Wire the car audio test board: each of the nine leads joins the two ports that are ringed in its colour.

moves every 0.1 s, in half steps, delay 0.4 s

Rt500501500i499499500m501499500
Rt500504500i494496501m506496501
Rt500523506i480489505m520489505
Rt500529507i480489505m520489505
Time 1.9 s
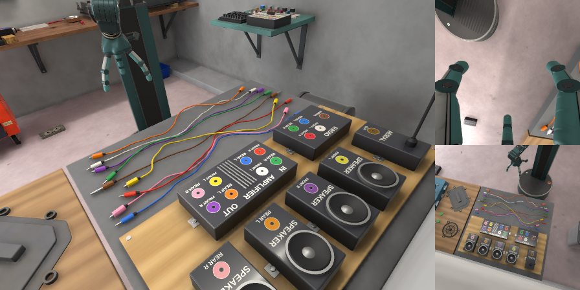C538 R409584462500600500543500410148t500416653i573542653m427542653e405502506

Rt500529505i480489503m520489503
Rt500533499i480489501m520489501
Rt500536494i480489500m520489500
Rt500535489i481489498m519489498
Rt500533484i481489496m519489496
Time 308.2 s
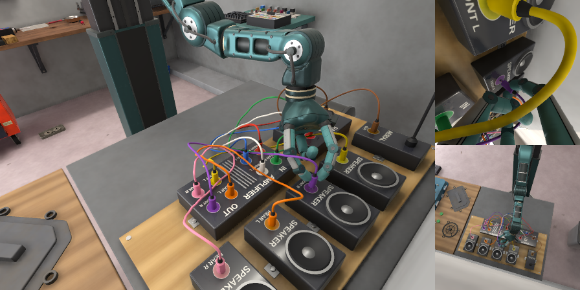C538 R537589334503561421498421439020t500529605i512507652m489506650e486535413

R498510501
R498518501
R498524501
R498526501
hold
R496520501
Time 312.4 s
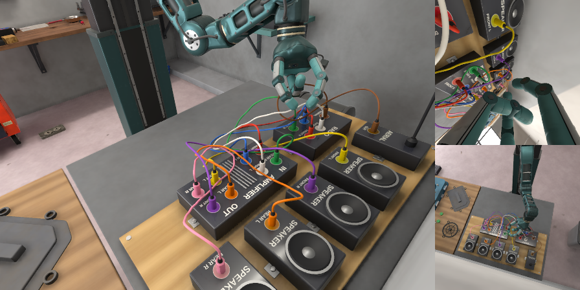C538 R533561365497548413496413452028t500530606i516509653m484509652e482547434

R464494526479512504500
R482498512488508503500
R493500504
hold
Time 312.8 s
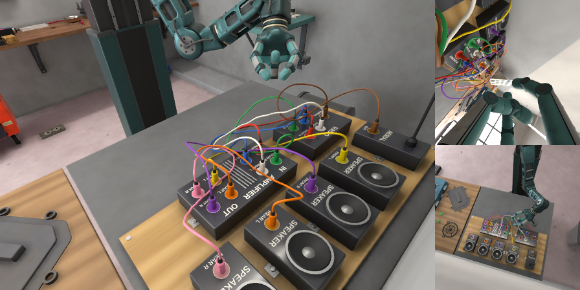C538 R521555377482523404495403477028t500530606i516509653m484509652e474553445

hold
Rt500496511i510506500m490506500
Rt500483528i511506501m489506501
Rt500481529i519511505m481511505
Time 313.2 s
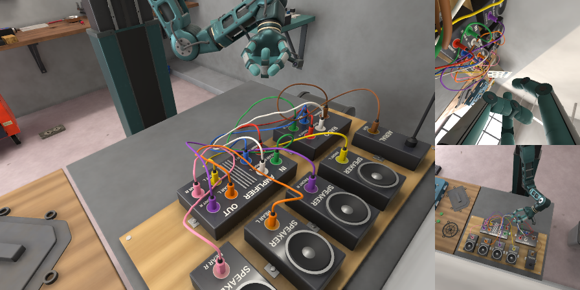C538 R519555379479518404496402483028t500530606i516509653m484509652e472554446

Rt500483517i519511504m481511504
Rt500481513i519511502m481511502
Rt500474516i520511500m480511500
Rt500476513i520511498m480511498
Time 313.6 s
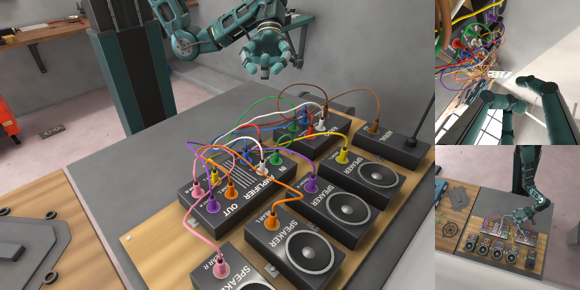C538 R519555378478518404496402483036t500516631i527516655m473516654e472554446

Rt500485504i520511497m481511497
Rt500487501i516509497m485509497
Rt500483502i512507497m489506498
Rt500473505i509505498m492504499
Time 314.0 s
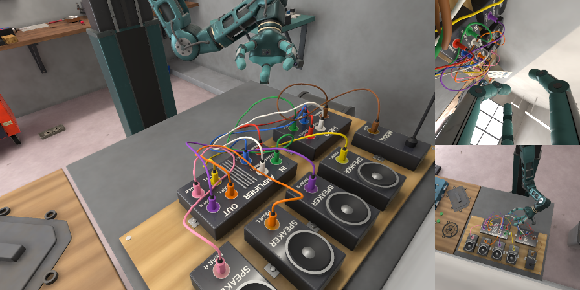C538 R519555378478518404496402483071t500488650i552530657m448530656e472554446

Rt500473503i506504498m494504499
Rt500475500i504502499m495503499
Rt500478497
hold
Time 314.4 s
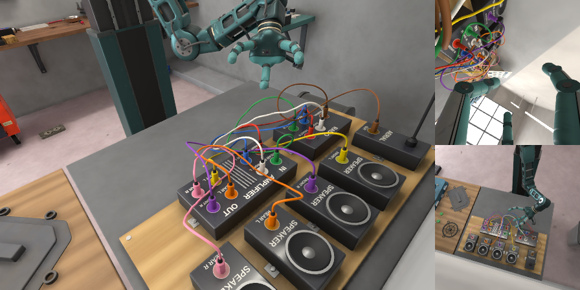C538 R519555378478518404496402483111t500467654i569540653m432539654e472554446

hold
hold
Rt500499500
hold
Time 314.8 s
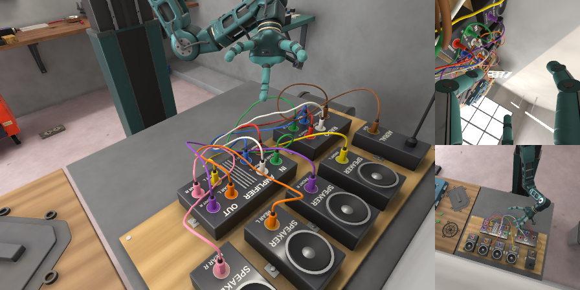C538 R519555378478518404496402483137t500437653i573542652m428542653e472554446

Rt500501500
hold
hold
Rt500501500
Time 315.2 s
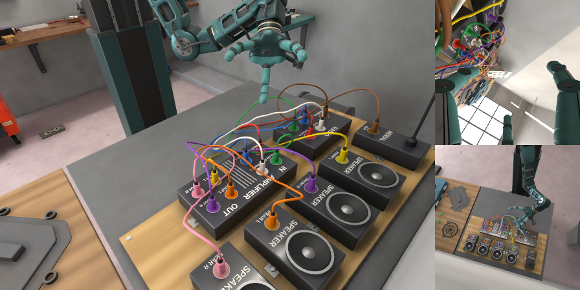C538 R519555378478518404496402483139t500435652i573542652m427542653e472554446

hold
hold
hold
hold
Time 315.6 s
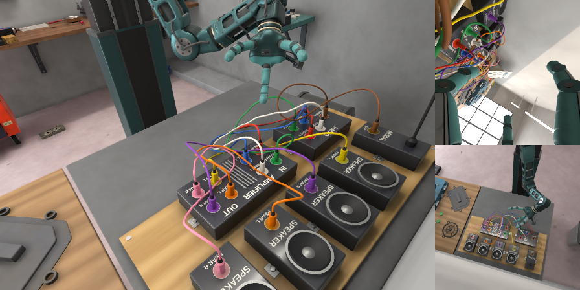C538 R519555378478518404496402483138t500436652i573542652m427542653e472554446

done
